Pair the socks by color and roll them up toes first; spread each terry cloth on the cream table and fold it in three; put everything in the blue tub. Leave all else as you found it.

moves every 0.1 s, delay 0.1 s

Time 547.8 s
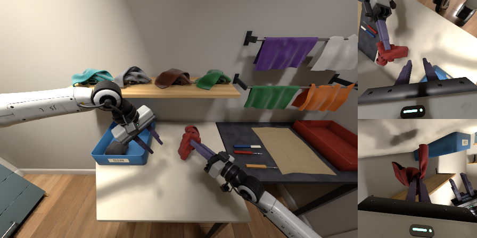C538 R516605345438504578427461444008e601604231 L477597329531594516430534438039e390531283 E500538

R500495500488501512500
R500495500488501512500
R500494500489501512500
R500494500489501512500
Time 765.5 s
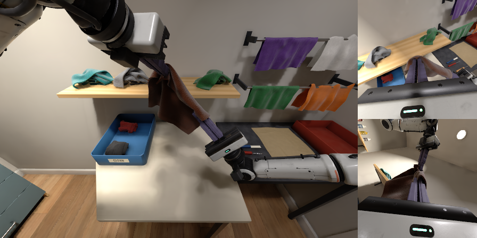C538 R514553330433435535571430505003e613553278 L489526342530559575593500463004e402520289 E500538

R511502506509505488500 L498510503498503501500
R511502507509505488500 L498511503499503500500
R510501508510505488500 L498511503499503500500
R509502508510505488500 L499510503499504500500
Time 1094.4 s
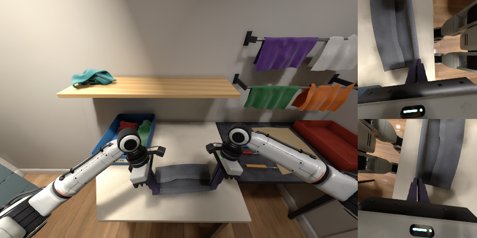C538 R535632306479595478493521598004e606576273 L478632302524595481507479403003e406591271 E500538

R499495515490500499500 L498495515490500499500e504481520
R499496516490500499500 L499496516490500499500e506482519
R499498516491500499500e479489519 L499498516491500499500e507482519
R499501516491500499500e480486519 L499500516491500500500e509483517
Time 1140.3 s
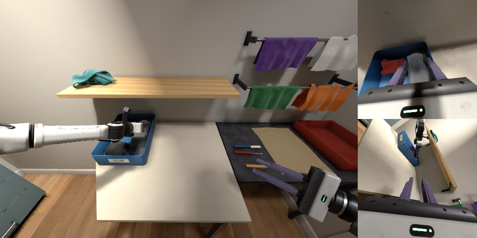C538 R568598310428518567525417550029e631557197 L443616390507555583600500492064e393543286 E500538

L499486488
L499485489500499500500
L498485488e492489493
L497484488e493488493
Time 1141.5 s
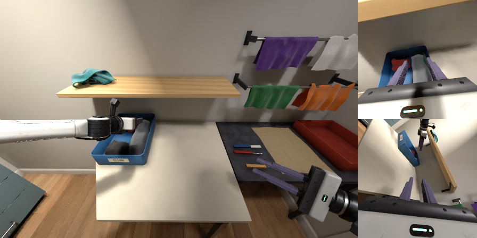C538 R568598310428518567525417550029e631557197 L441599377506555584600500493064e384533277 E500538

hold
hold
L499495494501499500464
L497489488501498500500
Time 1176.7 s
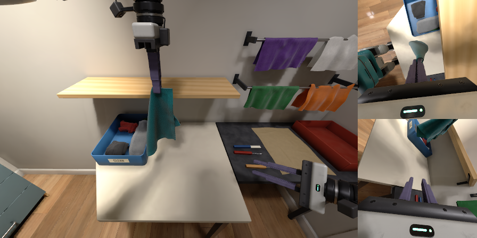C538 R573608314436544563517428568029e635546206 L483543343500600497510503599003e441491285 E500538

R490508517492504498500
R483506518494504500500
R475502519495504503500
R467499520496504507500
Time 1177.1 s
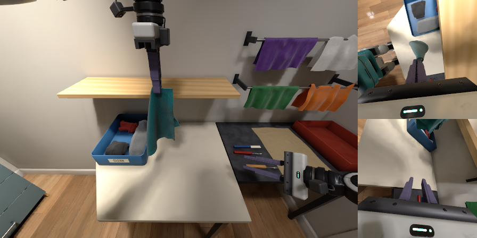C538 R567611322440552561519436574029e638541220 L483543343499600497510504599003e441491285 E500538

R460496519497504510500e498508535 Le500501500
R454492516498504513500e495515532
R447487513498504518500e494520530
R447482511498504521500
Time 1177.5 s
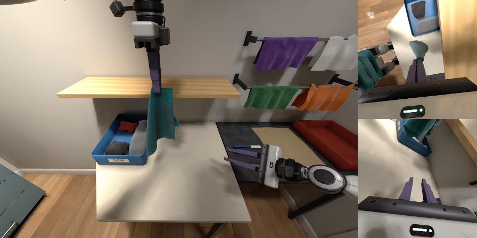C538 R548608330435544562534444575029e637544235 L483542343500600496510504599003e441491285 E500538

R450479507497503522500
R453476504497503523500e490529517
R459473502497503524500e489527514
R465472501497502524500
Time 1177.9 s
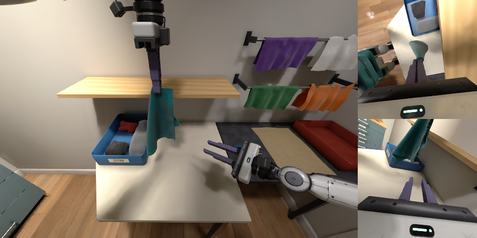C538 R527599333427523564554462575029e633556245 L483542343499600496510504599003e441491285 E500538

R472473500497502523500
R479475500497502521500e490525503
R485477499497502518500e491522500
R490481499497502515500e492518499
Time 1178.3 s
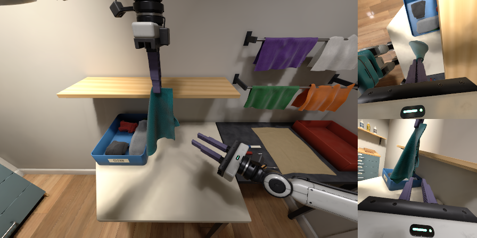C538 R516587333425501566565486575029e628567248 L483542343500600496510504599003e441491285 E500538

R493485500498501513500e493514499
R496489500499500509500e495510499
R498494500499500505500
hold
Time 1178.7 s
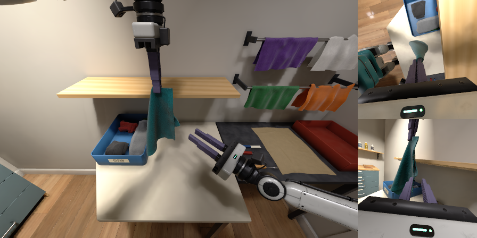C538 R513581333426490567567500574029e625574248 L483542343500600496510504599003e441491285 E500538

hold
hold
R498499502501500500491
R495499504
R493498506
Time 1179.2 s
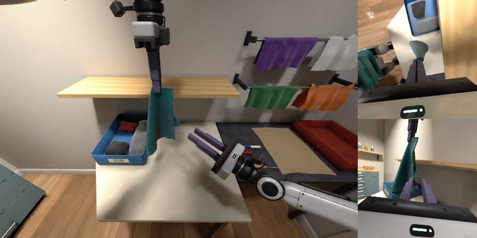C538 R512580334427489567567500574029e625574248 L483542343500600496510504599003e441491285 E500538

R491497507
R490497508
R490498509
R490498509
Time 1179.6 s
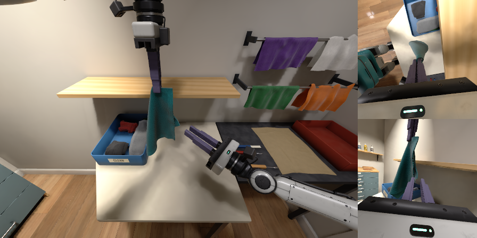C538 R508579337427489567567500574020e622577252 L483542343500600496510504599003e441491285 E500538

R490498508
R490498508
R490498509
R490498509
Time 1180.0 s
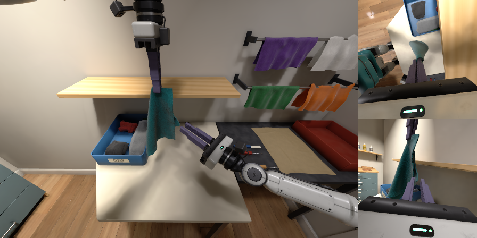C538 R504578341427489567567500574020e618578257 L483542343499600497510504599003e441491285 E500538

R491499509
R491499508
R491499508
R493500507
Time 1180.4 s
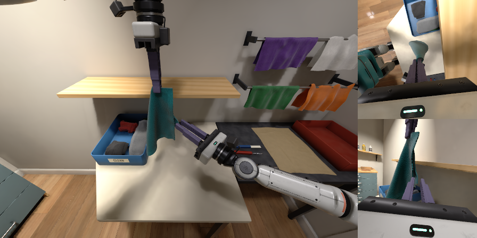C538 R499578345427489567567500574020e615579262 L483542343500600496510504599003e441491285 E500538

R495499505
R497500503
hold
hold
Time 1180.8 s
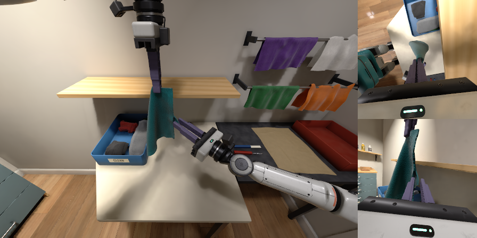C538 R497578347427489567567500574020e612579264 L483542343500600496510504599003e441491285 E500538

hold
hold
hold
hold
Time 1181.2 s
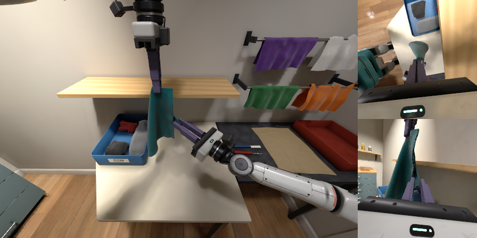C538 R497578347427489567567500574020e612579264 L483542343500600496510504599003e441491285 E500538

hold
hold
hold
hold
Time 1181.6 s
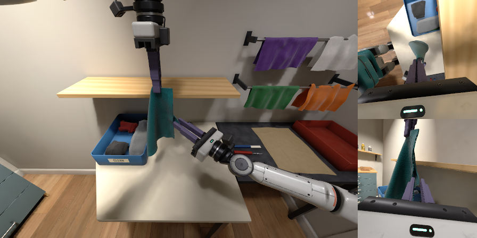C538 R497578347427489567567500574020e612579264 L483542343500600496510504599003e441491285 E500538

hold
hold
hold
hold
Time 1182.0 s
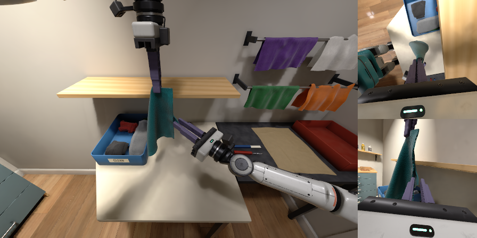C538 R497578347427489567567500574020e612579264 L483542343500600496510504599003e441491285 E500538

hold
hold
hold
hold
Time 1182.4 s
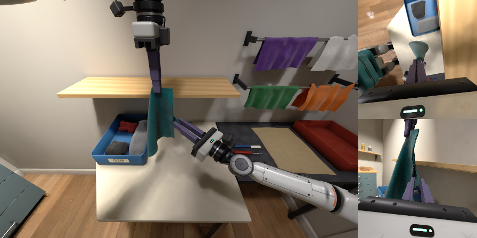C538 R497578347427489567567500574020e612579264 L483542343500600496510504599003e441491285 E500538

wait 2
R500499500500500500492
hold
R500500500
hold
R500500500500500500495
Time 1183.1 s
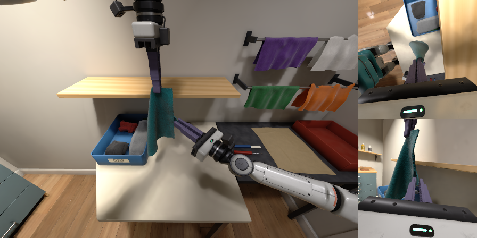C538 R497577347427489567567500574012e612579264 L483542343500600496510504599003e441491285 E500538

hold
R500500500500500500497
hold
hold
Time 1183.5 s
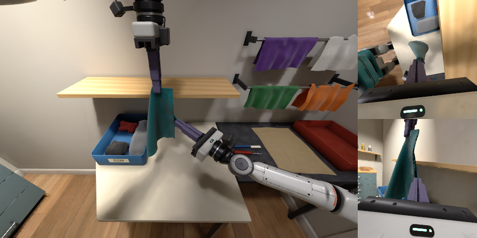C538 R497577347427489567567500574003e612579264 L483542343500600496510504599003e441491285 E500538

hold
hold
hold
hold
hold
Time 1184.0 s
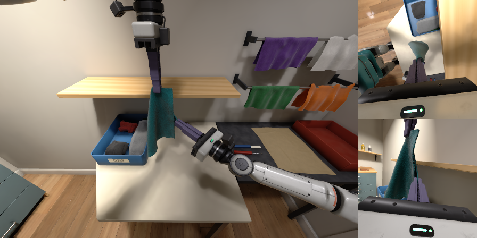C538 R497578347427489567568500574003e612579264 L483542343500600496510504599003e441491285 E500538

hold
R501500500500500499500 L500500501500503500500
R503500500499499497500 L500501501501507500500
R505500500499499496500 L500503501502511500500
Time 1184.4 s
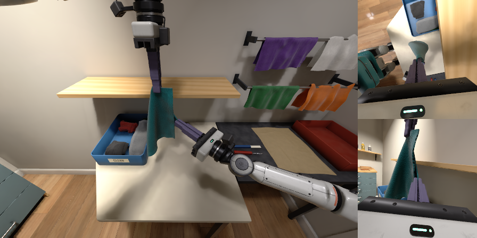C538 R498578347427490567567499574003e613579265 L483542343499600497513503599003e441491285 E500538

R506500500499498496500 L500503502502514501500
R506500500500498495500 L500503502502515501500
R505501500500497495500 L500503502502516500500
R505500501499498495500 L499503502502517500500
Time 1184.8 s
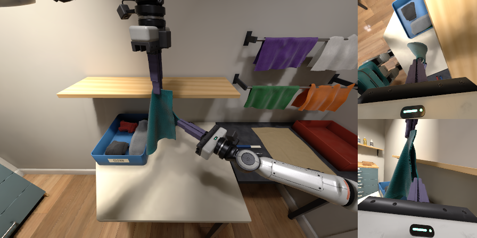C538 R500578347424496565565495576003e616573265 L483544344498600500534501594003e440491285 E500538

R506499501499498495500 L500503502502516501500
R507500501499498495500 L500504502502516501500
R507500501499498495500 L501504503502516501500
R506500501500498495500 L500504503503516500500
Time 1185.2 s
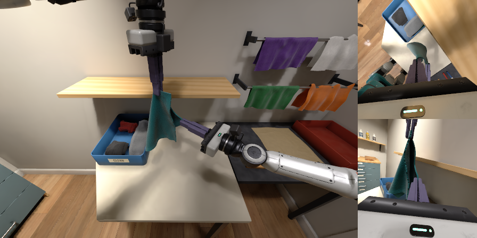C538 R503578347422502563563492578002e619566266 L483545345498600503556499583003e438491285 E500538

R506500501500497495500 L500504502503516500500e494497498
R506500501499497495500 L500503502502516501500
R507499501499498495500 L500503502502516501500
R506499501500498494500 L500504503502516501500
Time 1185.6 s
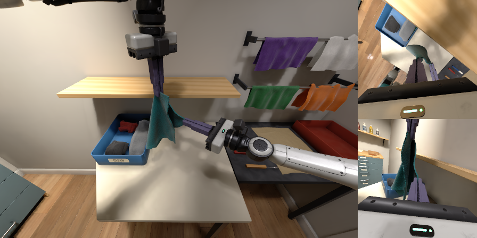C538 R506577348420509560559488580002e621560266 L483547346498600507575497567003e436491284 E500538

R505500501500497494500 L500504503503516502500
R507500502499497494500 L501504502503516502500
R507500502499497494500 L501504502502516501500
R506499502499498494500 L500504503502516501500
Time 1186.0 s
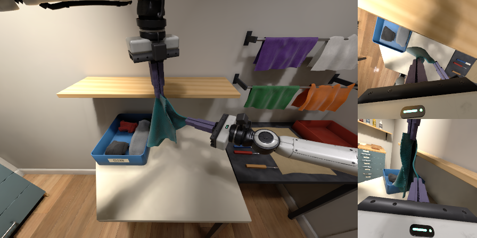C538 R509577348419516557554484582002e623552267 L483549347498599512589496546003e433491285 E500538

R507500503499498494500 L500505503503516502500
R507499503499497494500 L500504502503515502500
R507499502499497494500 L501504502502516502500
R507499502499498494500 L501504503502516502500
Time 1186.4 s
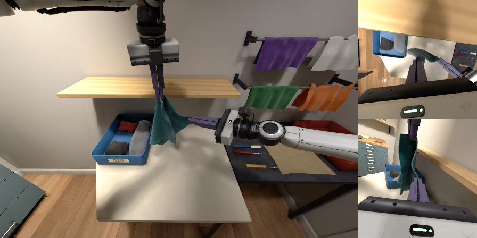C538 R512577349419524553550480585002e624543268 L483551348499599516597498524003e431492285 E500538

R507499503500498494500 L501505503503516501500
R506499503500497494500 L501505503503516501500
R506499502499497494500 L501505503502515502500
R507499502499497494500 L501505503502515502500
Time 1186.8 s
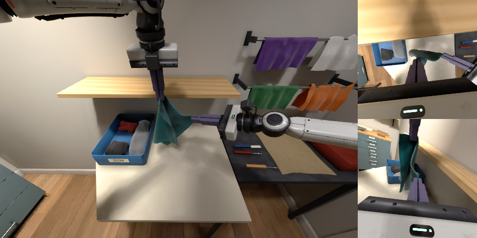C538 R515576350420532550545477586002e624536268 L483553349500598520600500499003e428493285 E500538

R507498502499497493500 L501505503503516502500
R506498502499497493500 L501506503503516502500
R507498502499497493500 L501506503503516502500e496500500
R508498502499497494500 L501506503503516502500e496500500
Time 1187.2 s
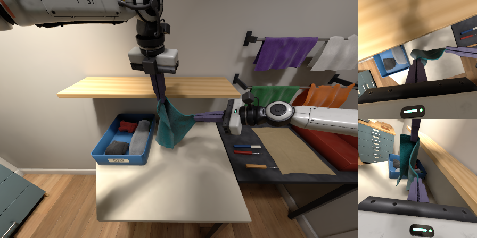C538 R518576351421541546538474589002e623529269 L484556351502597524597503476003e426495286 E500538

R508497502499498494500 L502506502503515502500e495503501
R507497502500498493500 L502506502503515503500
R506497502500497493500 L501506503503516503500
R506498503499497494500 L501506503502516502500
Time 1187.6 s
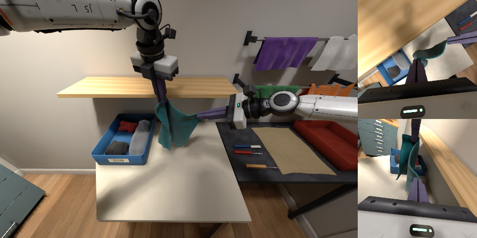C538 R521574352424549543533471590002e621524269 L485558352504596527588509454003e424496286 E500538

R507498503499497494500 L502507503502516502500
R507497502499497493500 L502506503503516502500
R507497501499497493500 L501506503503515502500
R506497502499497493500 L501506503503515503500
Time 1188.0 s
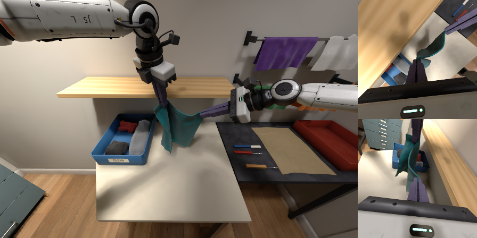C538 R524573353427557539526470592002e620520269 L485561353508595529574514434003e421498287 E500538

R506498502499497494500 L502506503502516503500
R506498503500497494500 L502505502502516503500
R506498502500497493500 L502505502502516503500
R506497502499497493500 L501506502502516503500
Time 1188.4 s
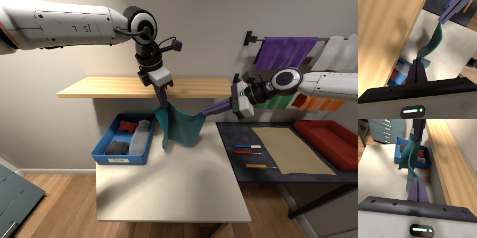C538 R527572354431564535519469593002e618517271 L486563354511595530556519419003e419501288 E500538

R506497502499497493500 L501506503502515503500
R505497502499497494500 L501506503503515503500
R506497502499498494500 L502505502503516503500
R505497502499497493500 L502505502502516503500
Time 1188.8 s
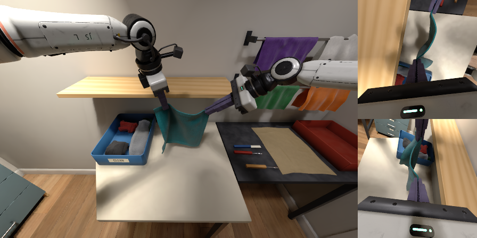C538 R529571355437571531512469594002e615514272 L486566356514594531534525409003e417504289 E500538

R506498502499497493500 L501505502502515503500
R505498502499497494500 L501505503502515503500
R505498502500497494500 L502505502502515503500
R504498502500498495500 L501504501502512503500e500501501
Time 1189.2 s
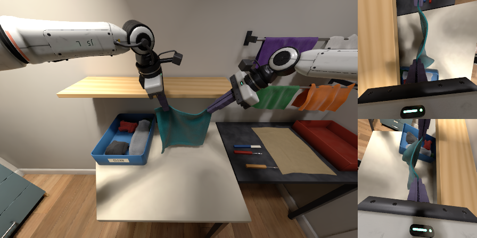C538 R532570356443577528505469595002e612511274 L487568357517594530511529405003e416506290 E500538

R503499501500499496500 L500503501502509502500
R501499501500499498500
R500500500 L500500500500502500500
hold
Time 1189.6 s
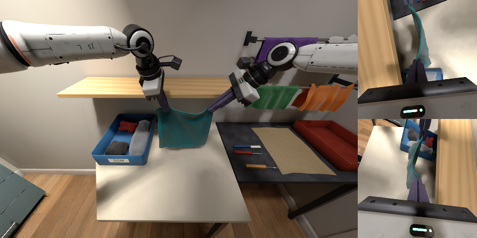C538 R533570357446580527501469595002e610509275 L488570357518594530499531405003e416507291 E500538

hold
L501500500
hold
hold
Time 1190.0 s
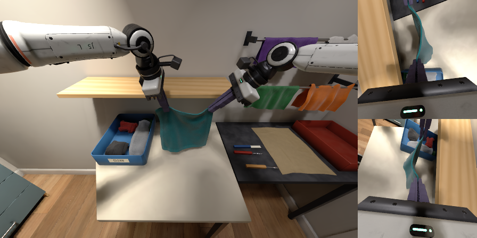C538 R533570356446580527501469595002e610509275 L488570357518594530499531405003e416507291 E500538

hold
hold
hold
hold
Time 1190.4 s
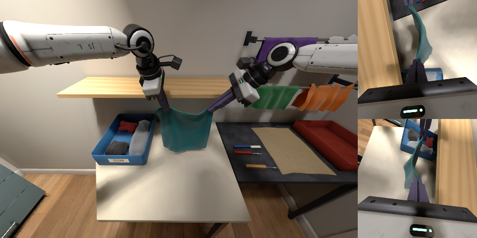C538 R533570356446580527501469595002e610509275 L488570357518594530499531405003e416507291 E500538

hold
hold
hold
hold
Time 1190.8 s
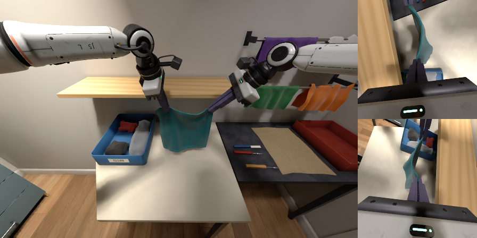C538 R533570356446580527501469595002e610509275 L488570357518594530499531405003e416507291 E500538

hold
hold
hold
hold
